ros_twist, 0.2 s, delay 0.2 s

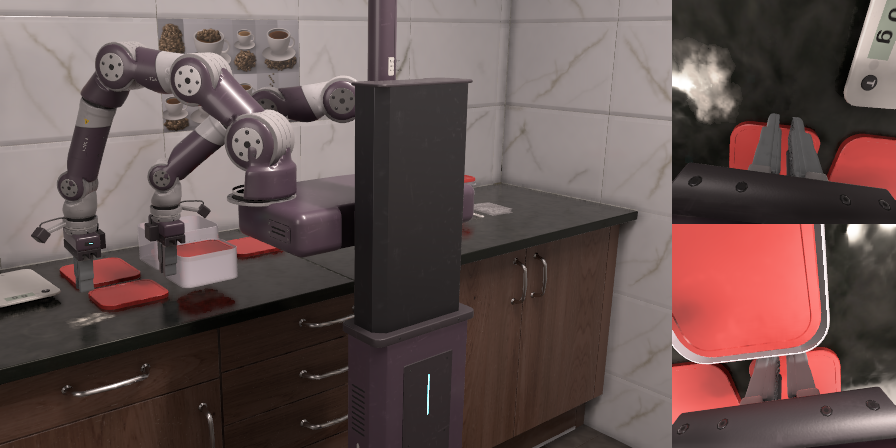R 419 234 895, 8 -1 -100, -100 1 -8, 13. L 418 425 898, 8 0 -100, 100 -1 8, 13. Base. Camera -1079 869 1411, 78 -58 -25, -60 -80 0

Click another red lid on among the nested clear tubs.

right_twist: {linear: {x: 0.003, y: 0.001, z: -0.062}, angular: {x: 0.00, y: 0.00, z: 0.00}}
right_gripper: {position: 0.013}
left_twist: {linear: {x: 0.004, y: -0.002, z: -0.061}, angular: {x: 0.00, y: 0.00, z: 0.00}}
left_gripper: {position: 0.013}
cmd_vel: {linear: {x: 0.000, y: 0.000}, angular: {z: 0.00}}
